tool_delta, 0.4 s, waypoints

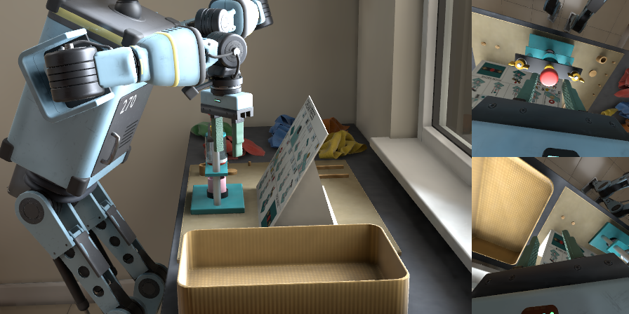R -28 391 1406, 0 100 1, -70 0 72, 47. L -66 369 1772, -1 100 0, -3 0 100, 49. Base. Camera 654, -1 28 96, 100 3 0

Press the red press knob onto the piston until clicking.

R500500500 L503563466 B500500500
